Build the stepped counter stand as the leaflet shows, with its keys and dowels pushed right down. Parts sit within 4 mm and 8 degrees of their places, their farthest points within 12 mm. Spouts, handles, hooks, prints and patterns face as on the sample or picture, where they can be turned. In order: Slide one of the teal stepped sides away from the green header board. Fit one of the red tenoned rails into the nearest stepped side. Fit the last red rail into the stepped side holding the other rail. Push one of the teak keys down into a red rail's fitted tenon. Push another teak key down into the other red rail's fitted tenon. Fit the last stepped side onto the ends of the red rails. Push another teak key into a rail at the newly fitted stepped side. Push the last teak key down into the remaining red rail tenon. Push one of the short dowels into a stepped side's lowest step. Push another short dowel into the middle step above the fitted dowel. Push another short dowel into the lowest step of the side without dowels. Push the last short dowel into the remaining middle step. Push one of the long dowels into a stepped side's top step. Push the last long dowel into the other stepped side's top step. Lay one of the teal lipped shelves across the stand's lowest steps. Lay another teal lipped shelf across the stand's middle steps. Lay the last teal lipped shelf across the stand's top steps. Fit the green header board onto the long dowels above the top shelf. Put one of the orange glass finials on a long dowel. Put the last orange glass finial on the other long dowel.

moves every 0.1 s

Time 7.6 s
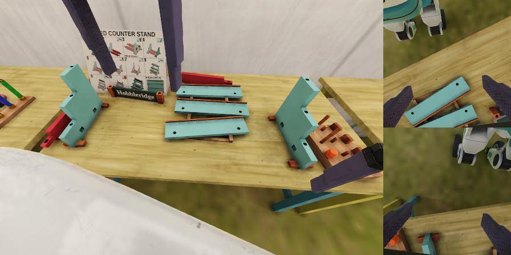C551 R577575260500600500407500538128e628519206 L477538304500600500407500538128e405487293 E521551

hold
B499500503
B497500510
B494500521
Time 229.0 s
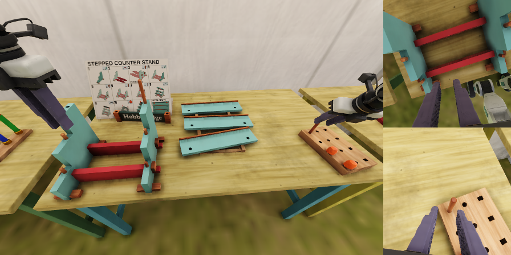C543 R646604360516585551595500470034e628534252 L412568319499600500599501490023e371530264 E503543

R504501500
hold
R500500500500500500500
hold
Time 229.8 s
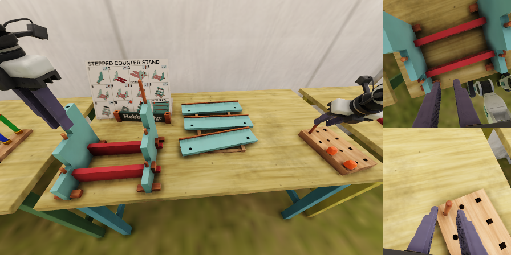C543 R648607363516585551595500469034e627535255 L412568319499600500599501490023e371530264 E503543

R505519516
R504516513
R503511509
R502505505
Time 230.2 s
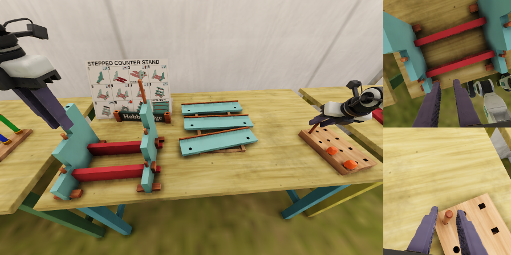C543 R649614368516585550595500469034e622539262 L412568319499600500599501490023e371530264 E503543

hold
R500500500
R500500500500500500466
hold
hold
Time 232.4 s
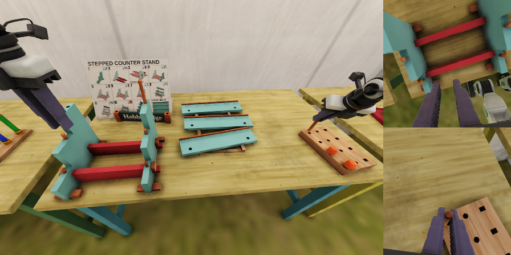C543 R645605368517585551595500469010e623535261 L412568319499600500599501490023e371530264 E503543

R454483498e501483496
R450483498500499500500
R449484498499498500500
R449486498499498501500
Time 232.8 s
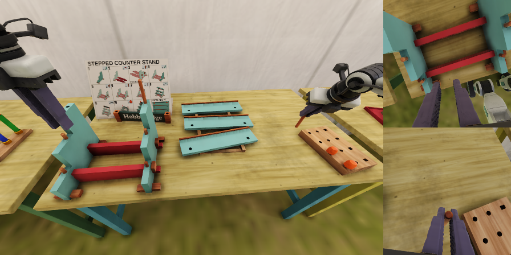C543 R624598368516584551596499471010e623528260 L412568319499600500599501490023e371530264 E503543

R448485498500498501500
R448484498500497500500
R448485498500497500500
R448485499500497501500e487486512
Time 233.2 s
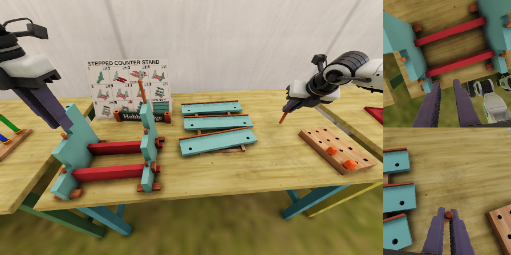C543 R601591368514584552597500475010e620524263 L412567319499600500599501490023e371530264 E503543

R448485499499495501500
R448484498499494500500
R448484498500492500500
R448484498500488500500
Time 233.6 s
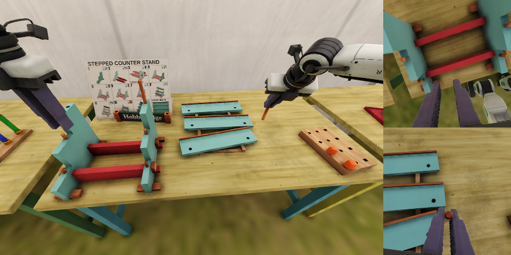C543 R578584367509585552599500483010e613519269 L412568319499600500599501490023e371530264 E503543

R447484499500486500500e484489511
R447484498500489501500
R450485498500492501500
R461488499
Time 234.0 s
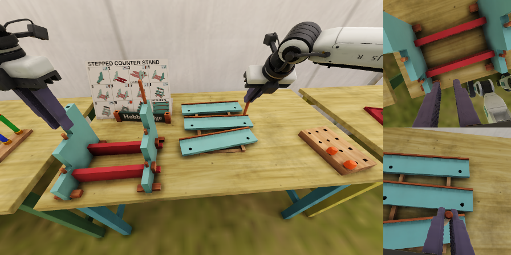C543 R555577367500585553600500500010e605515275 L412568319499600500599501490023e371530264 E503543

R473491499500498500500
R486495499
R496499500
hold
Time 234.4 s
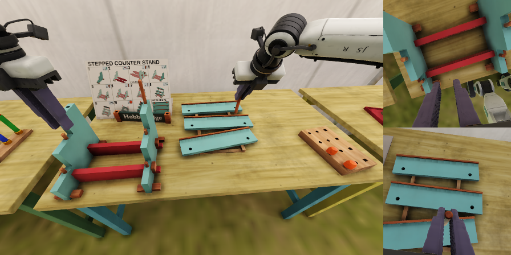C543 R548575367499585553600500502010e601513277 L412568319499600500599501490023e371530264 E503543

hold
R500500500 B501500501
B506500509
B517500524
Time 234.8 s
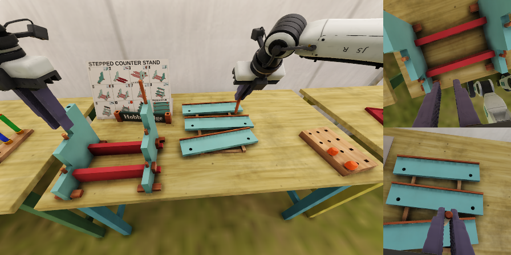C543 R548575367499585553600500502010e601513278 L412568319499600500599501490023e371530264 E503543

L499501501 B529501541
R498502503 B538502555
L498501501 B543503563
B545503566
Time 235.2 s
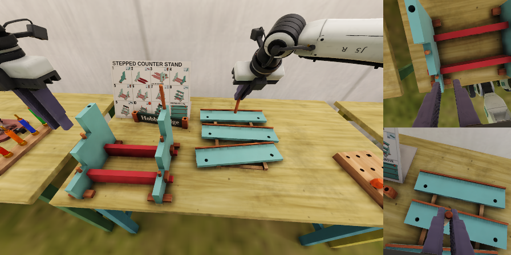C543 R547575367499585553600500502010e601513278 L412568319499600500599501490023e371530264 E503543

R499499500 B543502563
B538502555
B529501542
R501499498 B518501527
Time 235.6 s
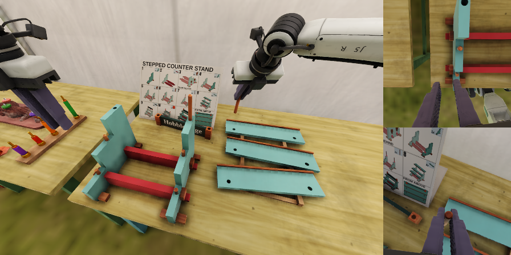C544 R547575367499585553600500502010e601513277 L412568318499600500599501490023e371530263 E503544

L501499499 B507500512
R503498498 L502499499 B501500513
R501499499 B501500528
B503500546
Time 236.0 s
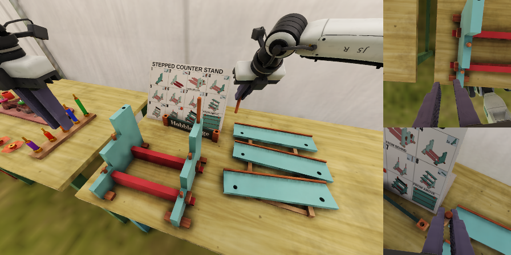C543 R548575367499585553600500502010e601513278 L412568319499600500599501490023e371530264 E503543

R497501501 L497501500 B505500556
B505500558
R500500500 B505500552
B504500538
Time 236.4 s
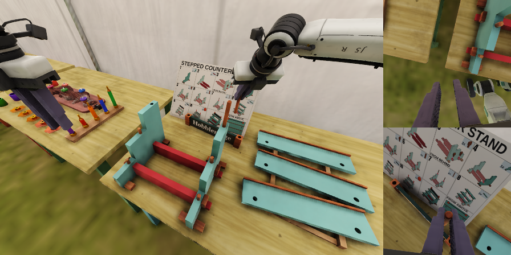C543 R547575367499585553600500502010e601513278 L412568319499600500599501490023e371530264 E503543

R501500500 L501500501 B502500519
hold
R503499499 L502500500
hold
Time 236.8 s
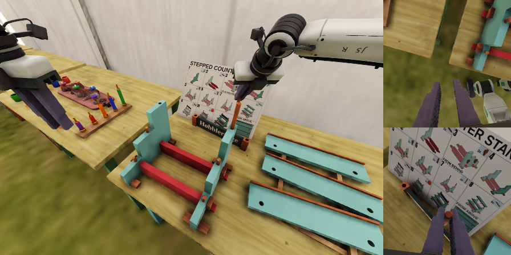C543 R548575367499585553600500502010e601513278 L412568319499600500599501490023e371530264 E503543

hold
R499500500
hold
hold
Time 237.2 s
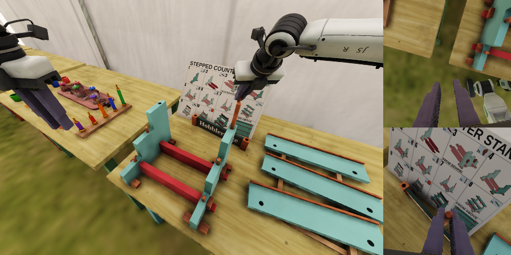C543 R548575367499585553600500502010e601513277 L412568319499600500599501490023e371530264 E503543

R490498498500499500500
R477495496500497500500
R464491494500495500500
R456489492500494500500
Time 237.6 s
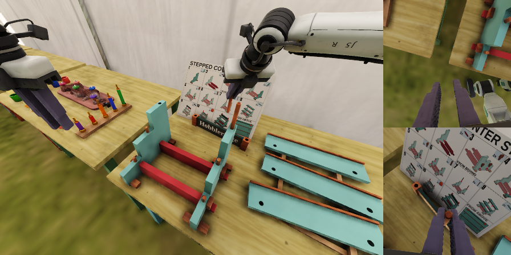C543 R536572365496585553600500507010e597512280 L412568319499600500599501490023e371530264 E503543

R452488491500494500500
R451488491500494500500
R451488491500494500500e470490508
R451488491500494501500e469490507
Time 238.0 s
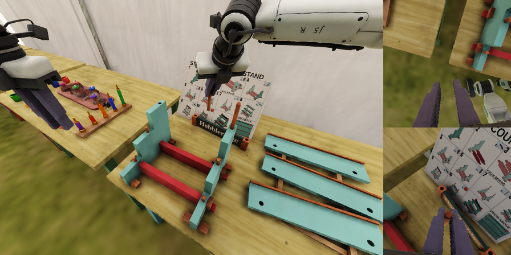C543 R515567361492585552599500516010e585508284 L412568319499600500599501490023e371530264 E503543

R451488491500493501500
R451488491500493500500
R451488491500494500500
R451488491501494500500
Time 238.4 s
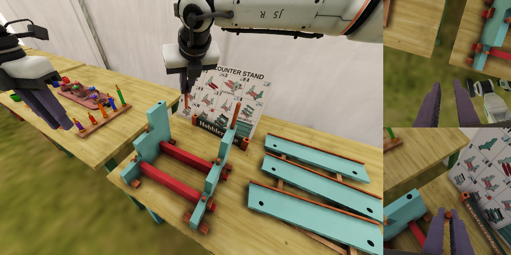C543 R493562358487585551597500525010e570506287 L412568319499600500599501490023e371530264 E503543

R452488491501494501500
R454489492500494501500
R464491494500495500500
R474494495501496500500
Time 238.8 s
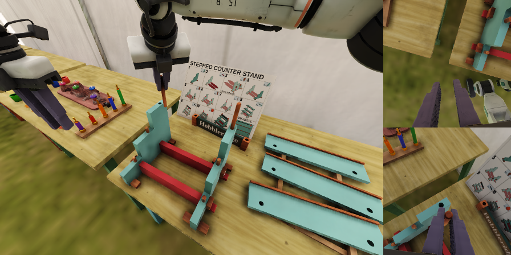C543 R475557354483585550594500533010e555505288 L412568319499600500599501490023e371530264 E503543

R487497497
hold
hold
hold
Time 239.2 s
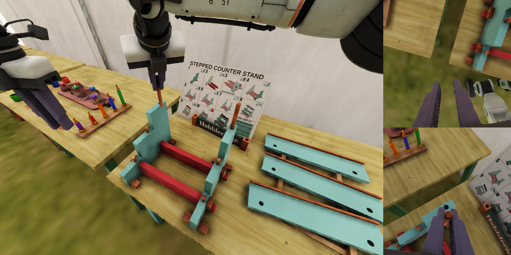C543 R473557354482584551594500534010e553505287 L412568319499600500599501490023e371530264 E503543

hold
R497501508
R494502517
R492503521
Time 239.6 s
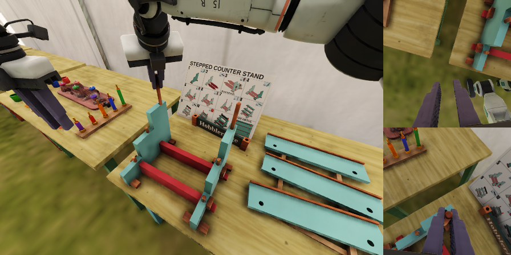C543 R471558359482585550594500534010e550507288 L412568319499600500599501490023e371530264 E503543

R492503521
R494506515
R497508509
R499510504
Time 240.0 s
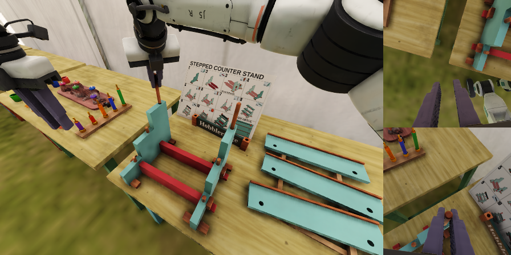C543 R469560365482584550594500534010e544511289 L412568319499600500599501490023e371530264 E503543

R500511501
R500513500
R500516501
R500516500
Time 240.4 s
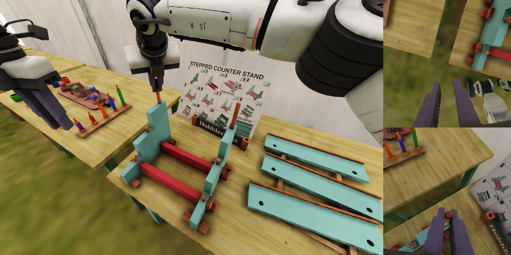C543 R469565365482584551594500534010e544513290 L412568319499600500599501490023e371530264 E503543

R500516501
R500512501499500500500
hold
hold
R500505501
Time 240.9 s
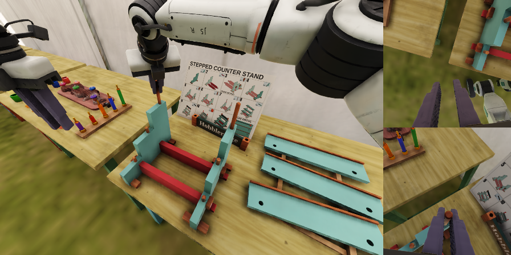C543 R469566365482584551594500534010e545513290 L412568319499600500599501490023e371530264 E503543

R500501501499500500513
R500500501
R500499500
hold
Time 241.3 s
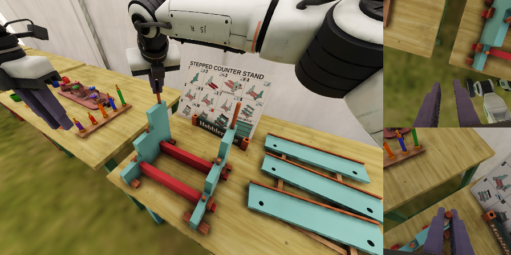C543 R469565364482585550594500534019e545513290 L412568319499600500599501490023e371530264 E503543

hold
hold
hold
hold
R503493491
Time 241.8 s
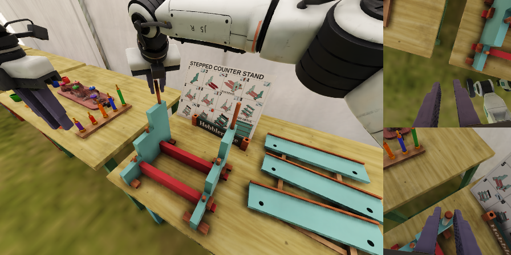C543 R470565364482585550594500534023e545513290 L412568319499600500599501490023e371530264 E503543

R508486481
R512483476499499499500
R516486476497497499540
R527495476495492497540
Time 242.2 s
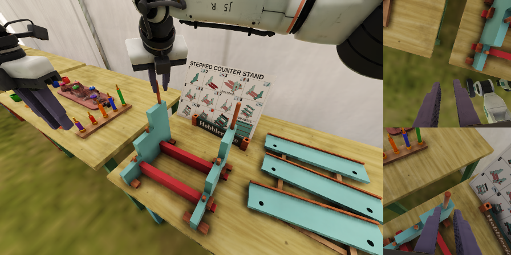C543 R476559354481586548593500537027e554507288 L412568319499600500599501490023e371530264 E503543

R540503475492487496540
R547507475491485495540e549501497
R549509474490484495540
R550510473490484494536
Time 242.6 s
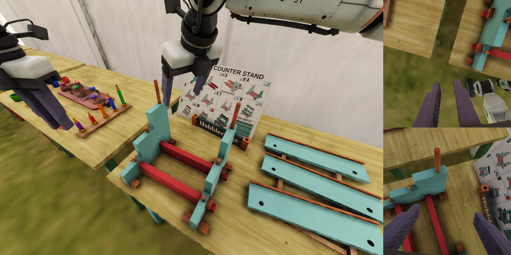C543 R496561342478592532582500557110e574507287 L412568319499600500599501490023e371530264 E503543

R550512473491485493500
R550514473492485493500
R550514473492485493500
R550515473492486492500
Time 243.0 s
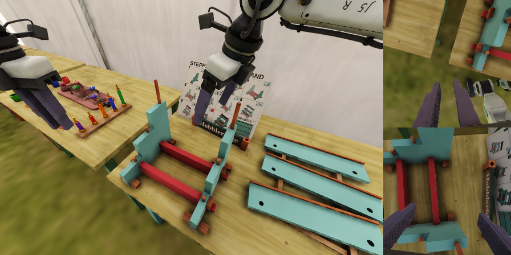C543 R517567330482597517567499574114e592511282 L412568319499600500599501490023e371530264 E503543

R548517472493486492500
R547518472494487493500e531508483
R547519471495489493500e532508480
R546520471496490493500e530511480
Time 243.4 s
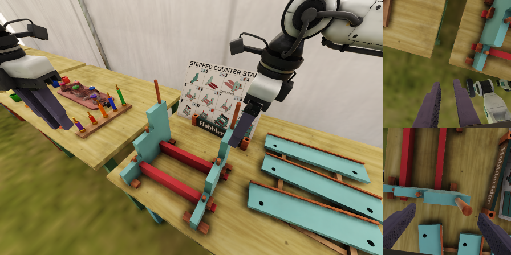C543 R538575317490599507553499585114e606515274 L412568319499600500599501490023e371530264 E503543

R545522472496491494500e529512478
R544524472496492495500
R542525471497493496500
R541526471498495496500
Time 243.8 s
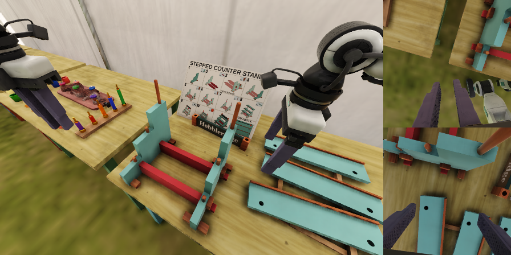C543 R556585304496600502542500591114e620522262 L412568319499600500599501490023e371530264 E503543

R540527472498496496500
R539528473498497497500
R539528473499498498500
R539529473499498499500
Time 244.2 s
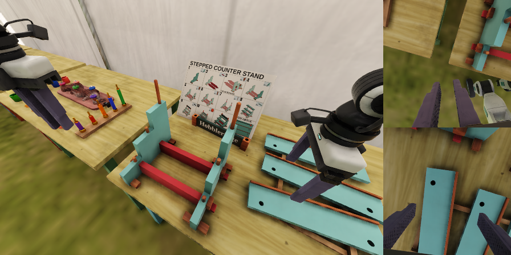C543 R574598292499600501538500592114e631531246 L412568319499600500599501490023e371530264 E503543

R538530474
R538531475
R536530477500500499500
R529524482
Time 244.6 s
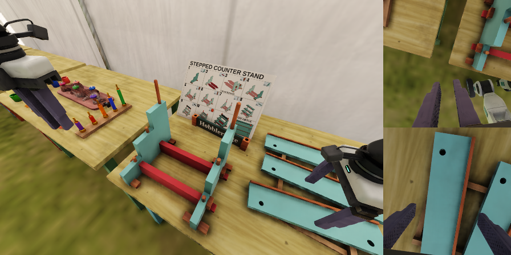C543 R589611281499600500537500593114e636539224 L412568319499600500599501490023e371530264 E503543

R521517488
R511509494
R504503498
hold
hold
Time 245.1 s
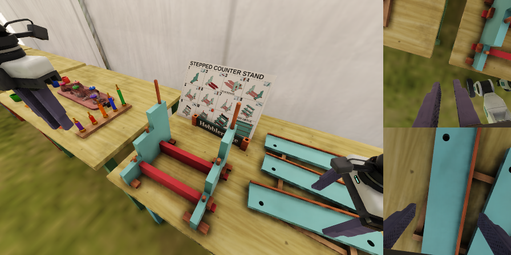C543 R594614279500600500537500593114e636541217 L412568319499600500599501490023e371530264 E503543

R499511500
R498522500
R499530500
R500533500
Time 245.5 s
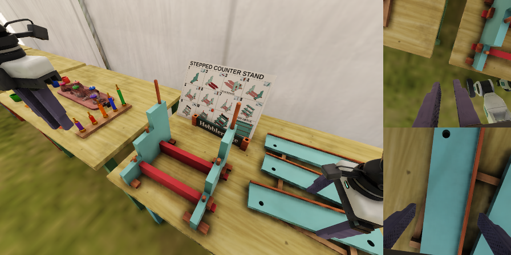C543 R593623279500600500537500593114e636541219 L412568319499600500599501490023e371530264 E503543

R499528500
R499520500
R500510500
hold
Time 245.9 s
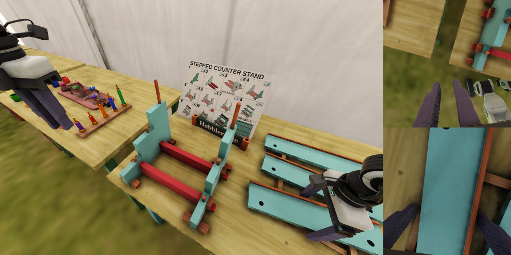C543 R593632279500600500537500593114e636542221 L412568319499600500599501490023e371530264 E503543

hold
R500500500500500500460
R500500500500500500460
R500500500500500500460
hold
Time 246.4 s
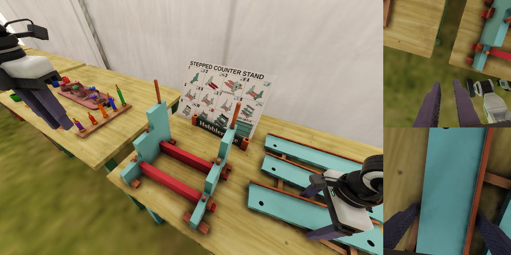C543 R593632279500600500537500593097e636542221 L412568319499600500599501490023e371530264 E503543

R500500500500500500460
R500500500500500500460
R500500500500500500490
R500500500500500500490
R500500500500500500490
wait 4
R500488500
R499476500500499500500
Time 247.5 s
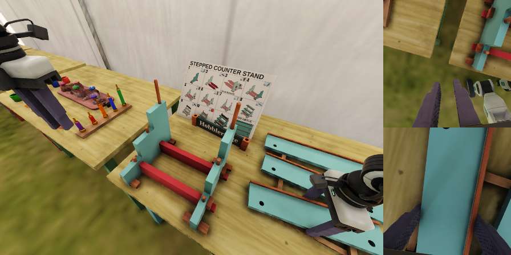C543 R593630278500600500537500593090e636542220 L412568319499600500599501490023e371530264 E503543

R496464503500495500500
R493456506500490500500
R488453509500485500500
R484454510500483500500
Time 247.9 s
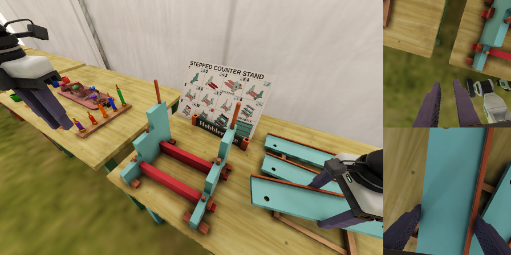C543 R590613281500600500524500597090e636540221 L412568319499600500599501490023e371530264 E503543

R481456512500482500500e497486525 Le500500499
R479458512500482500500e496482527
R479460512500482500500
R477462511500481500500
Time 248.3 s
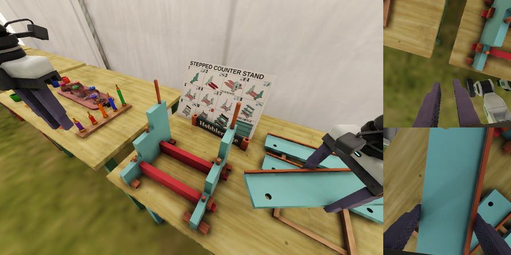C543 R582594286500600500496500600090e634533233 L412568319499600500599501490023e371530264 E503543

R476463511501482500500
R475465510501482500500
R475466509500482500500
R474468508500482500500
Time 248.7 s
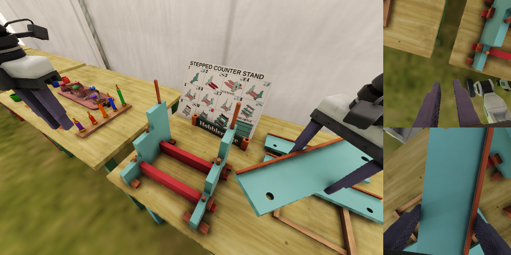C543 R571579290500600500468500595090e630525246 L412568319499600500599501490023e371530264 E503543

R474470507500482500500e484478523
R473471506500482500500
R473473506500482500500
R472475506501482501500
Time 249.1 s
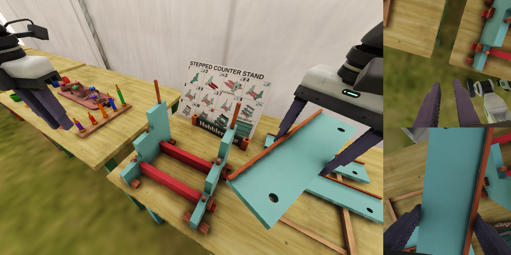C543 R559567293501600500443501582090e622516257 L412568319499600500599501490023e371530264 E503543

R472477505501482501500
R472478504500482500500
R472480504500482500500
R472481503500482500500e477485516
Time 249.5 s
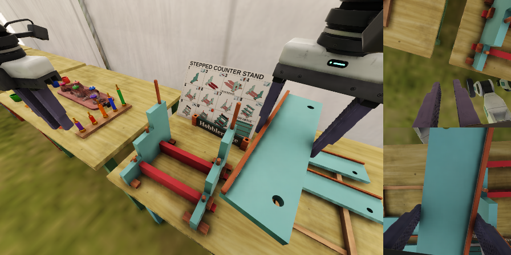C543 R547557296500600500422500562090e612510266 L412568319499600500599501490023e371530264 E503543

R472483502500482500500e477486514
R471485502501482500500e476488514
R471487502501482501500e477488512
R471488502500482501500e477484507
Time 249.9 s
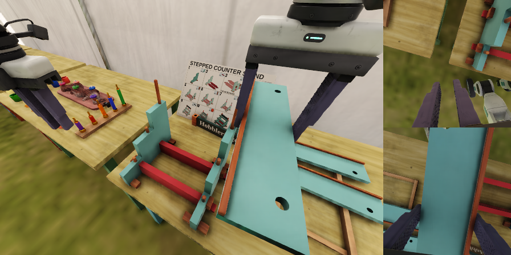C543 R534551297500600500407500538090e602505272 L412568319499600500599501490023e371530264 E503543

R472490501500482500500e476485507
R472492501500482500500e475491510
R472493500500482500500
R472495500500482500500
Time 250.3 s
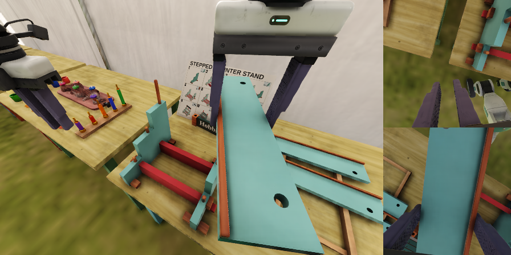C543 R522547297501600500401501510090e591500277 L412568319499600500599501490023e371530264 E503543

R472497500501482501500
R472500500501482501500
R473501500500482500500
R473503500500482500500
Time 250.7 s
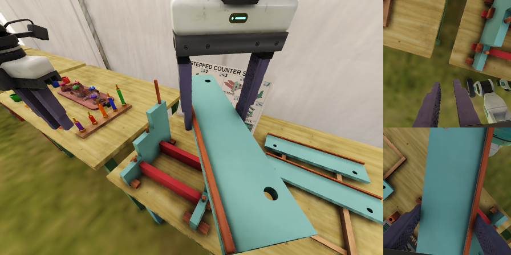C543 R509547298500600500402500482090e580501282 L412568319499600500599501490023e371530264 E503543

R472506500500482500500e476502507
R473508500500482500500e476503507
R473511500500482500500e477506507
R473515500500482501500e478508507
